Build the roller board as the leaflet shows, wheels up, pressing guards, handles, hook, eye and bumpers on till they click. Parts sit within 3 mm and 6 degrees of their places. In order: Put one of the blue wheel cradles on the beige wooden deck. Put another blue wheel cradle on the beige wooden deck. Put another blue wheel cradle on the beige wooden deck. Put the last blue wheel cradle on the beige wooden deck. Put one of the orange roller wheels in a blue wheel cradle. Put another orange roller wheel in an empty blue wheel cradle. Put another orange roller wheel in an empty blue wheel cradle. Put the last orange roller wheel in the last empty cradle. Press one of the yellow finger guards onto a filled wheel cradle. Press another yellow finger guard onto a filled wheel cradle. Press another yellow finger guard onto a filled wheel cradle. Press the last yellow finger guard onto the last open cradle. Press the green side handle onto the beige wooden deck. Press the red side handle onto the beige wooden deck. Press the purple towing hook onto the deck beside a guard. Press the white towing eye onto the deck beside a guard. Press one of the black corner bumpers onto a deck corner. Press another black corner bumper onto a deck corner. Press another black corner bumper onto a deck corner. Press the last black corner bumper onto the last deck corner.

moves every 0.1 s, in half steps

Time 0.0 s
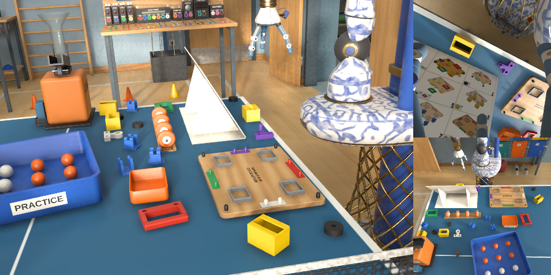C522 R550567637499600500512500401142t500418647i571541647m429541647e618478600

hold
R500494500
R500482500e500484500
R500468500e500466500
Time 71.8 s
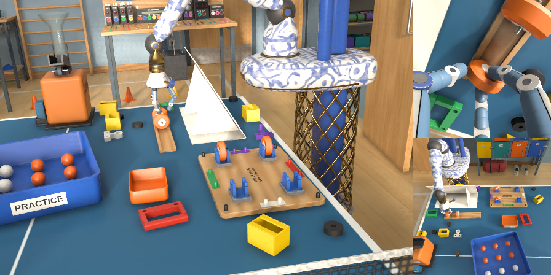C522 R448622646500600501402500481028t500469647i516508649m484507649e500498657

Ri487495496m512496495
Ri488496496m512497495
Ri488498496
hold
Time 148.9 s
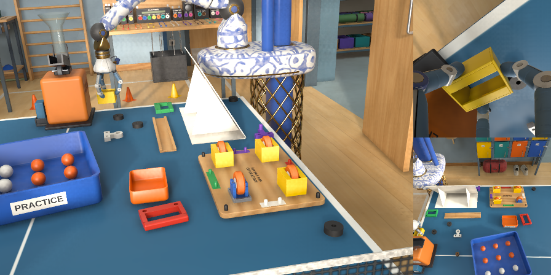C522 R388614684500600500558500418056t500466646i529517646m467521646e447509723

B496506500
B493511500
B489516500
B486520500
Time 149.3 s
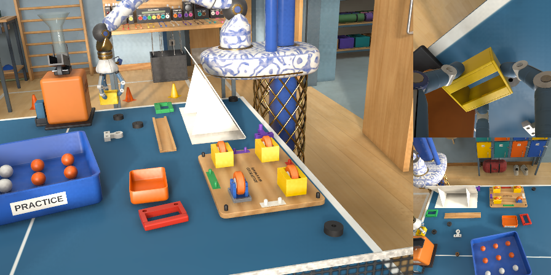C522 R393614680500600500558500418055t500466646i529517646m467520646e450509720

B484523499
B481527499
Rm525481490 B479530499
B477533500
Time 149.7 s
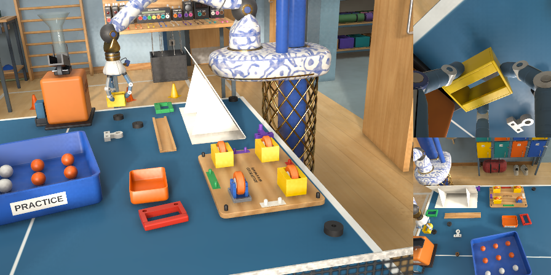C522 R403614670500600500558500418055t500466646i529518646m467520646e460509710

B476536500
B474538499
B473539499
B472540499
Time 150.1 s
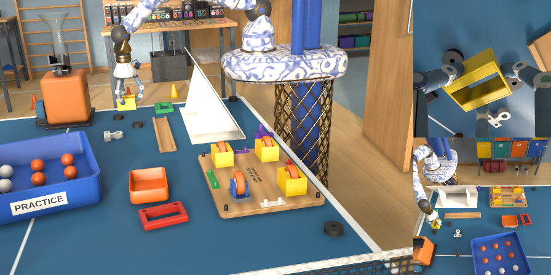C522 R417614656500600500558500418055t500466646i529518646m466520646e473509697

B472540500
B472540500
B473540499
B474539499
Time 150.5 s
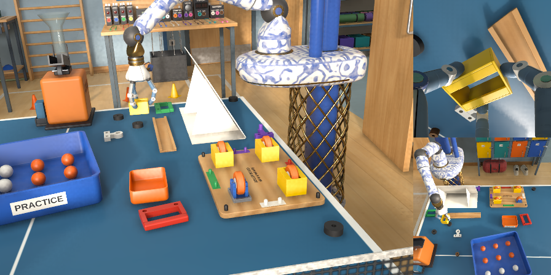C522 R431614642500600500557500418055t500466646i529518646m466520646e488509682

B474537499
B475534500
B478532500
B480529500
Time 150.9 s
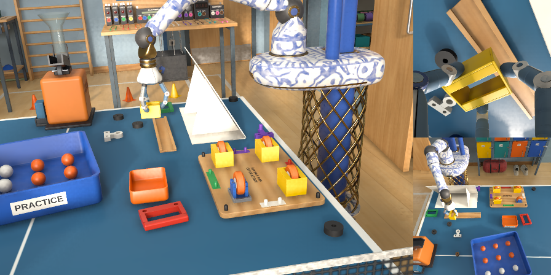C522 R444614629500600500557500418055t500466646i529518646m466520646e501509669

B483525499
B485521499
B488518499
B491514500
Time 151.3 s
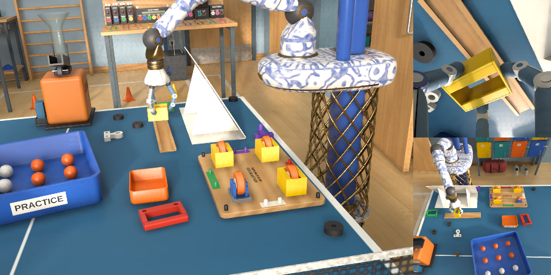C522 R451614622500600500557500418055t500466646i529518646m466520646e509509661

B494509500
hold
Ri479487491m525481489 B501504500
B506510500
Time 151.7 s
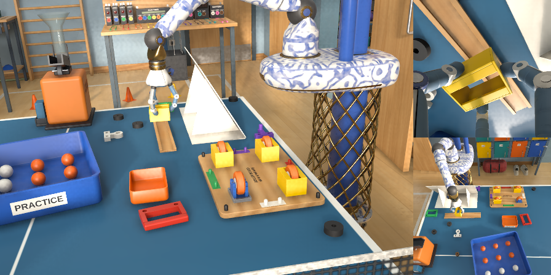C522 R452613620500600500557500418056t500466646i529518646m466520646e511509658

B511521500
B516530500
B520539499
B524546499
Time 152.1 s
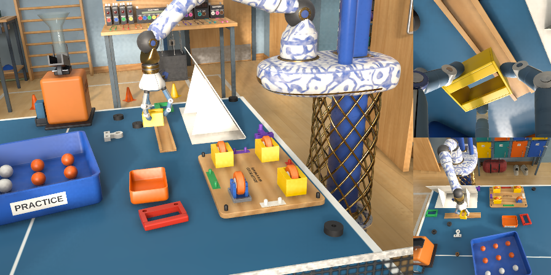C522 R447614605500600500557500418056t500466646i529518646m466520646e506509646

B527552499
B530556500
B532559499
B532559499
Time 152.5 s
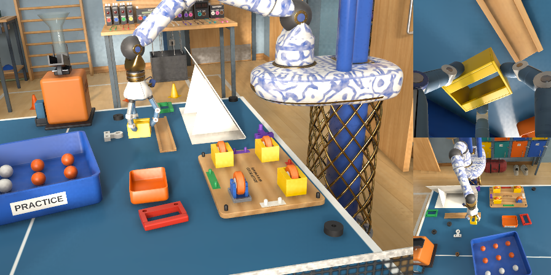C522 R439614582500600500557500418056t500466646i529518646m466520646e498509621

B532559499
B530557500
B528553499
Rt499521493i480487492m526481489 B525547499
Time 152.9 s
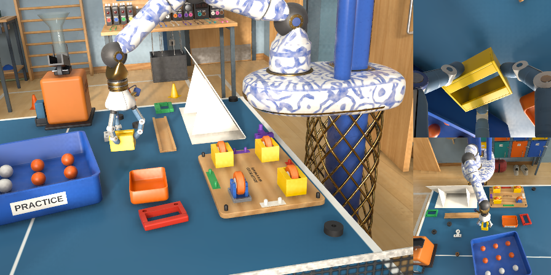C522 R429614554500600501557500418056t500466646i529518646m466520646e489509595

B521539500
B516531500
B511522500
B507513500
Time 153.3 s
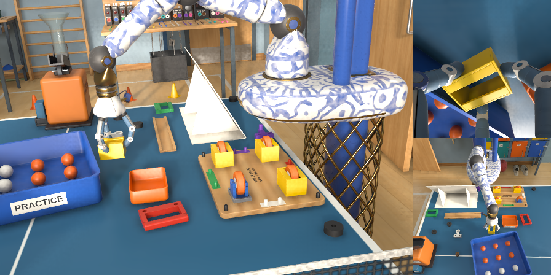C522 R425614541500600501557500418056t500465646i529517646m466520646e484509580

hold
hold
hold
hold
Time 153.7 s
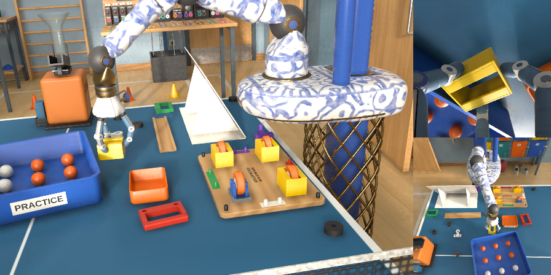C522 R425614541500600500557500418056t500465646i529517646m466520646e484509579

hold
hold
R524496486500508500500
R548492472500516500500t499521492i481487492m527481488
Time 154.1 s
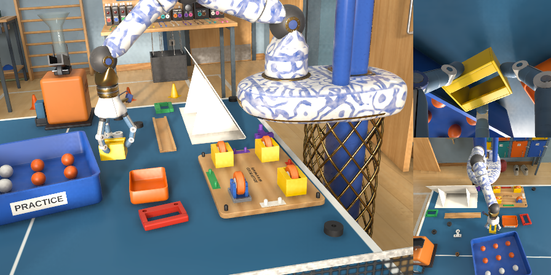C522 R428613539500600500553500415056t500465646i529517646m466520646e484508578

R570486457500526500500
R582484449500534500500
R583484448500536500500
R579486453500536500500
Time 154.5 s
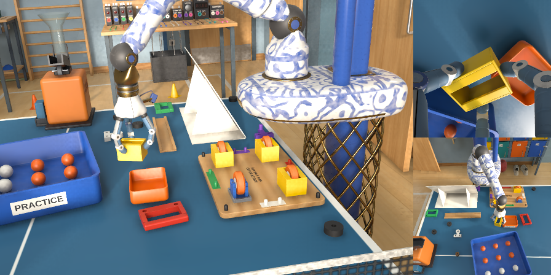C522 R445610529500600500531501405055t500465646i529517646m467520646e491497571

R574488456499538498500
R570488457499538498500
R568488458500538500500t499521493i481488493
R565488460500538500500
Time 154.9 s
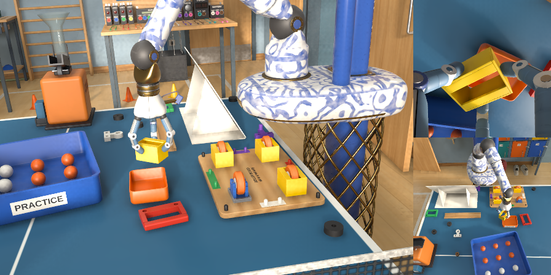C522 R458608521499600500507500400056t500465646i529517646m467520646e500490564

R565488460499536498500
R565490460499536498500
R565488460500538500500
R565488460500538500500
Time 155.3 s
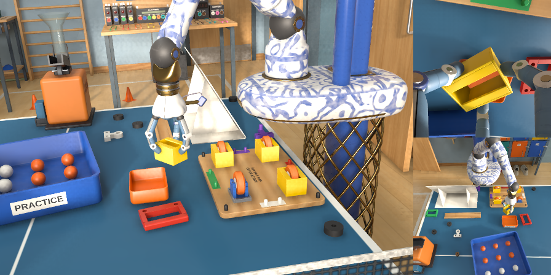C522 R474606511499600500476500403056t500465646i530517646m467520646e509485557

R565488460500536500500
R565490460500536500500
R568488458501538497500
R572488456499538498500
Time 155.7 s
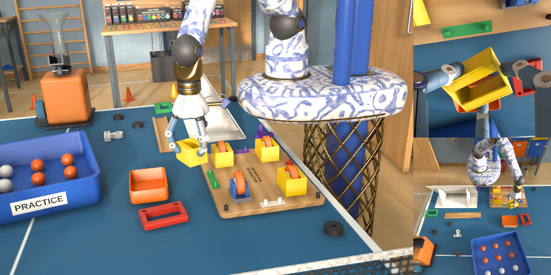C522 R489603502500600500450500413056t500465646i530517646m467520646e518482551

R573488455500538500500t499521493i481489493m526480488
R579488453500536500500
R584488450500536500500
R585492447499532498500
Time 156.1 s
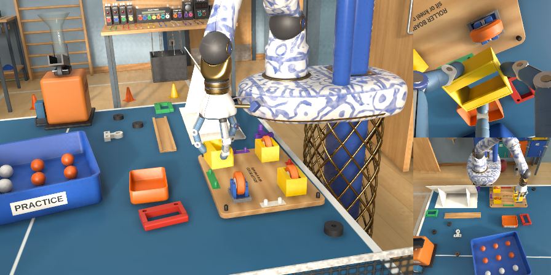C522 R506601492500600500429500430056t500465646i529517646m467520646e529480544

R570502457499522498500
R548512472500512500500
R526512485
hold
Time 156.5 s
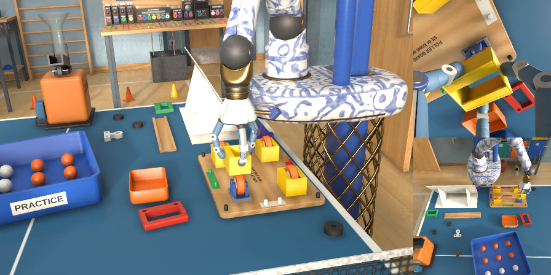C522 R515603487500600500423500436056t500465646i529517646m467520646e536481539

hold
hold
R504506502499500498500t499521492i482489493m525480488
R508516504498500497500
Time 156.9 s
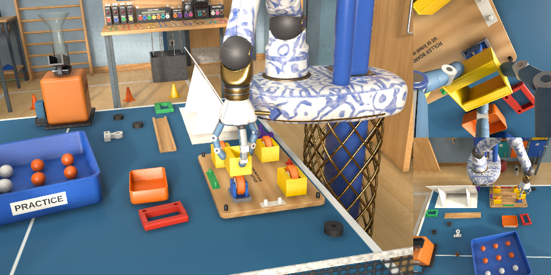C522 R516604487501600499423500436056t500465646i529517646m467520646e536481539

R505530504t499521493
R501540502
R502544499
R500542500t499521493m524480489
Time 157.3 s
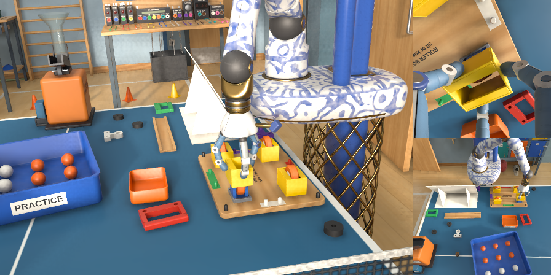C522 R516613487501600499423501436056t500465646i529517646m467520646e534485536

R500538500
R500534500500500500500
R501530502
R501528502
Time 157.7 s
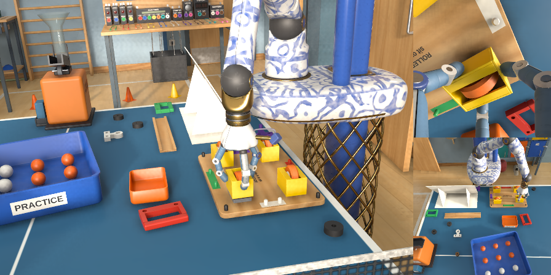C522 R516620487502600499423501436056t500465646i529517646m467520646e532490533

R500522500
R500516500
hold
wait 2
R500504500t499532486i471483485m538473477
